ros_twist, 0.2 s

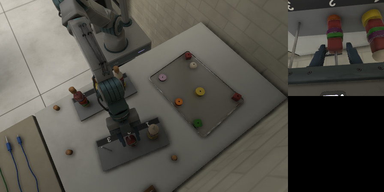R 703 -220 101, 60 -10 -80, 16 99 0, 47. Base. Camera 804 -213 712, -35 20 -92, 51 86 -1

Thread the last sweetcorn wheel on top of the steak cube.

twist: {linear: {x: -0.009, y: 0.000, z: 0.042}, angular: {x: 0.00, y: 0.00, z: 0.00}}
gripper: {position: 0.047}
cmd_vel: {linear: {x: 0.000, y: 0.000}, angular: {z: 0.00}}
